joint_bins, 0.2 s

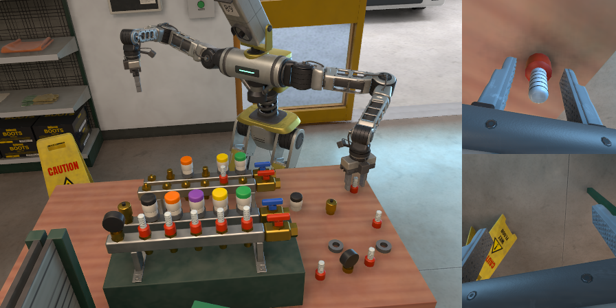R joints 17 104 0 109 -71 102 -121, 320 -440 1099, 0 0 -100, 65 76 0, 110. L joints 97 113 -110 109 -97 78 -128, 233 538 879, 0 0 -100, -81 58 0, 49. Torso joints 414. Base. Camera 1384 872 1759, -67 -51 -54, -58 81 -5

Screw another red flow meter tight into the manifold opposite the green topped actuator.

128 128 129 128 128 128 128 255 133 127 118 126 125 124 128 115 127 128 128 128
